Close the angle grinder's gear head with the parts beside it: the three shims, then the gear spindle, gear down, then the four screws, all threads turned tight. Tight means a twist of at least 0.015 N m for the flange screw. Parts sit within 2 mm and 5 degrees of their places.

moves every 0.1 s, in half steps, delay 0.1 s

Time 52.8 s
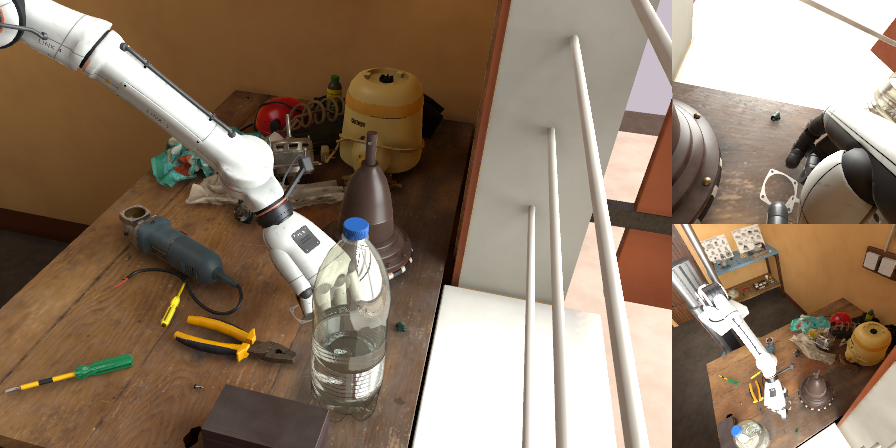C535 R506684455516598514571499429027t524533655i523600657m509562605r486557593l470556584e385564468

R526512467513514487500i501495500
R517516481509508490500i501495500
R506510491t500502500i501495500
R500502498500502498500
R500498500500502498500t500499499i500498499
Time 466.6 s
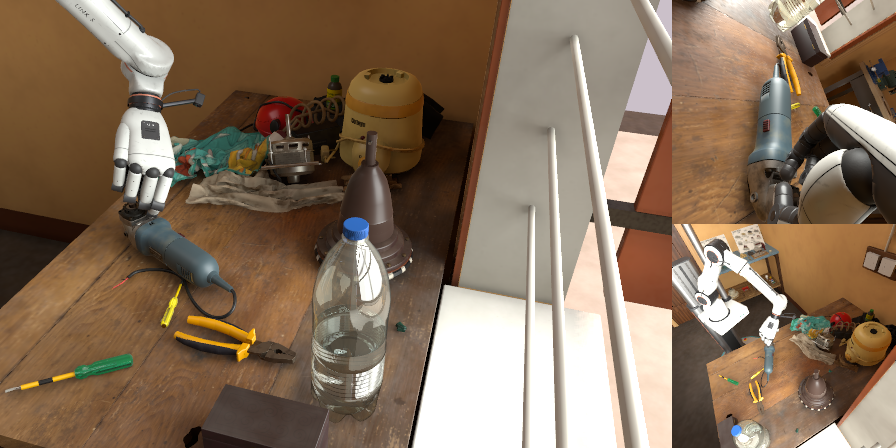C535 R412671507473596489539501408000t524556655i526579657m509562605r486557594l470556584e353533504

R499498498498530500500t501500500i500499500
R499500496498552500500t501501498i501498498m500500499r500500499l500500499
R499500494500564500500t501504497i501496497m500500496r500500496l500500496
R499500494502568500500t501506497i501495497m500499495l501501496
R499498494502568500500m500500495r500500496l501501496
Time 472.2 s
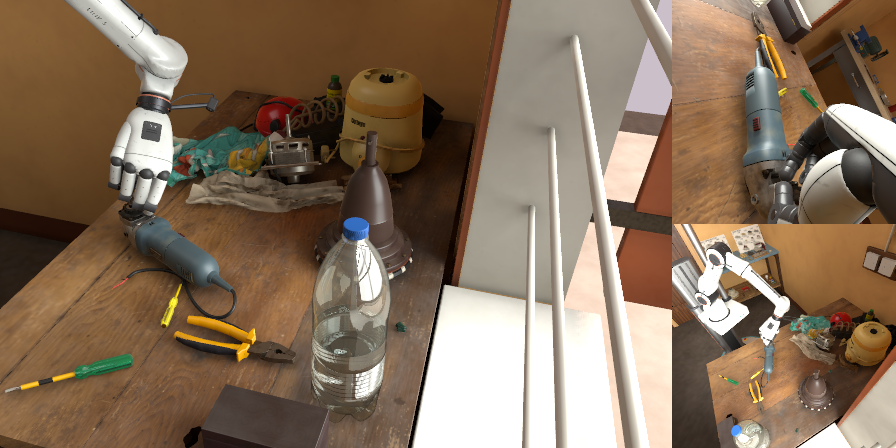C535 R412671507471596498505500400000t524556655i526578656m509562603r486557592l470556583e359538503

R497500495500568500500m500500495r500500496l501501496
R497500493502564500500m500500495r500500496l501501497
R497500495502540500500m500500496r500501496l501501497
Rm500500496r500501496l500501497
Rm500500496r500501496l500501497
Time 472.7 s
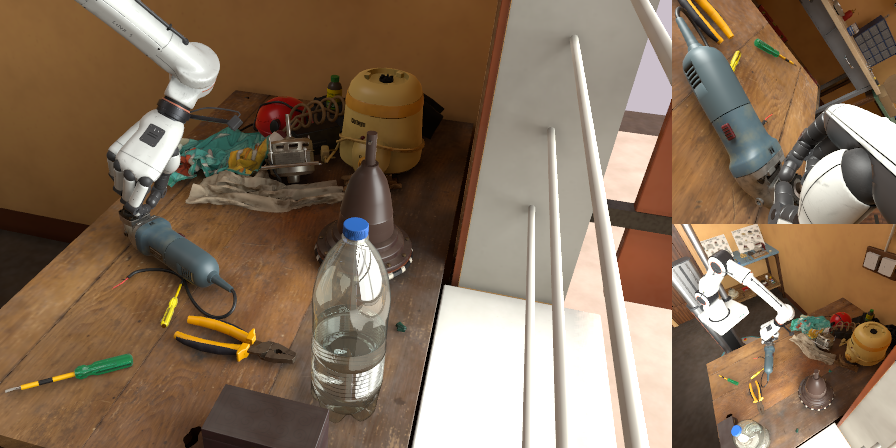C535 R412671507474596511462500407000t524556655i527577656m509562595r486557586l470558577e365542500

Rm500500496r500501496l500501497
Rt501504498i501496498
Rt500501499i500499499m500500501r500500501l500500501
R499500498500492500500t500499500i500501500m500500503r500499503
R500500498500468500500t500498500i500502500
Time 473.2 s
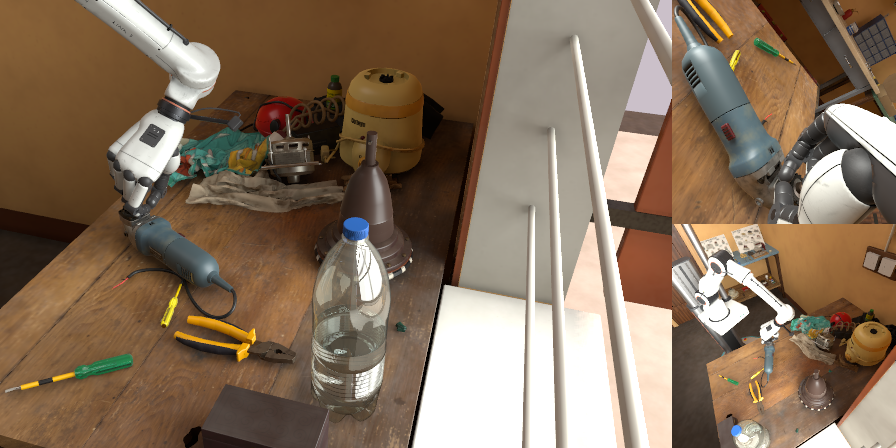C535 R412671507473596510465500406000t524555654i527577656m509561593r486557584l469558575e365542500

R500498500500444500500r500500501
R500496502500434500500
R499496504500432500500i499501500m500500503r500500503l500499502
R499498504500430500500m500498505r499501505
R498498501500434498500m500498506r499501505l501497505
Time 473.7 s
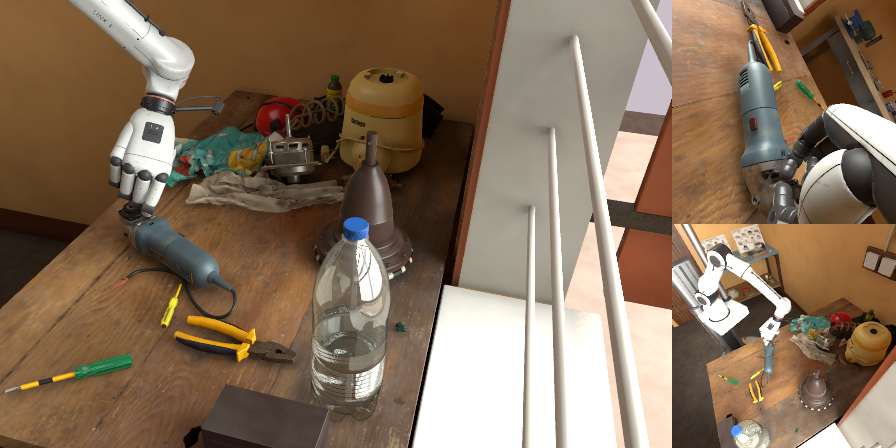C535 R412671507470595494523501403000t524554655i526580657m509561597r486557588l469557578e356536504

R498498501500458498500m500499505r500501504
R498496500r500500503l501498504
Rm500501503l500500503
Rr500499502
Rt500503500i500497500m500502503l500501502
R499498498500502498500t500505500i500495500
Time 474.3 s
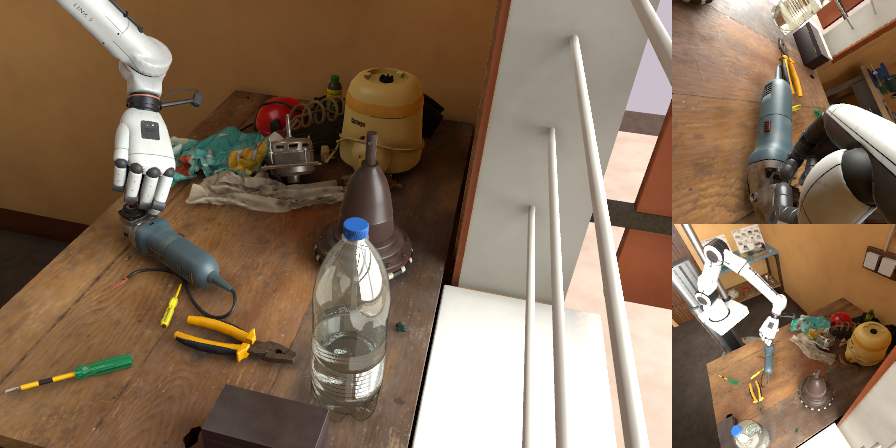C535 R412671507473596488541500409000t524554655i526580657m509560603r486557593l469555584e353533504

R499498498500508498500i501495500
R499498496500532500500t500500499i500500499
R499500496500556500500t501502498i501498498m500501499r500500499l501500499
R499500496500568500500t501504497i501496497m500500496r500500496l501501496
R499500496500570500500t501505497i501495497m500500495
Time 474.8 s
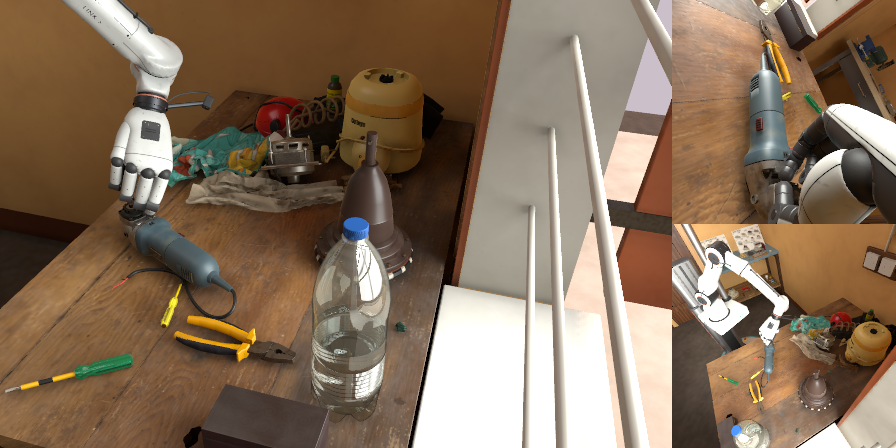C535 R412671507472596497512500401000t524556654i527578656m509562604r486557593l470556584e358537503

R497500493500572502500m500500495r500500496l501501496
R497500493501566502500m500500495r500500496l501501497
R499500496502540500500m500500496r500500496l501501497
Rm500500496r500501496l500501497
Rt501506498m500500496r500501496l500500497
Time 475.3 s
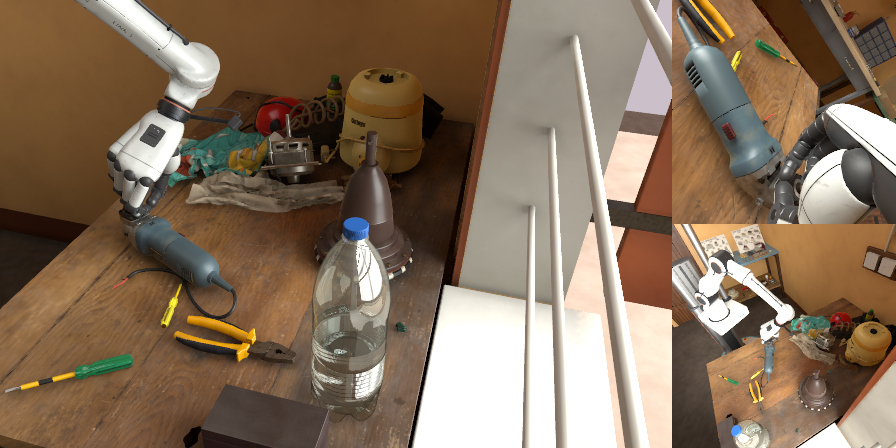C535 R412671507474596511461500408000t524555654i527577656m509562596r486557586l470558578e365542500

R499498498m500500496r500501496l500501497
Rt500504498i500496498
R499500498500498500500t500501499i500499499m500500501r500500501l500500501
R499500498500492500500t500499500i500501500m500500503r500499503
R499498498500468500500t500498500
